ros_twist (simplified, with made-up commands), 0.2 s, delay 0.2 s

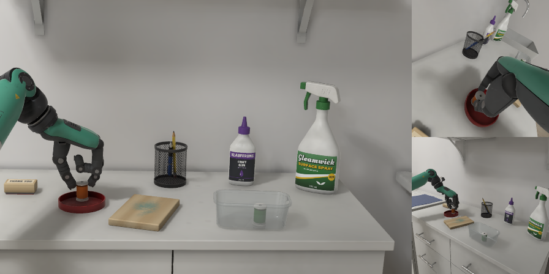R 659 -197 901, 18 -2 -98, 18 -98 5, 10, tips 21 36 153, 23 80 154, 9 54 84. Camera -689 -360 1355, 97 -8 -25, -7 -100 4

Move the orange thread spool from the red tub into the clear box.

twist: {linear: {x: -0.022, y: -0.067, z: 0.098}, angular: {x: 0.00, y: 0.00, z: 0.00}}
gripper: {position: 0.000}
thumb: {thumb_x: 0.000, thumb_y: 0.000, thumb_z: 0.000}
index: {index_x: 0.000, index_y: 0.000, index_z: 0.000}
middle: {middle_x: 0.000, middle_y: 0.000, middle_z: -0.006}
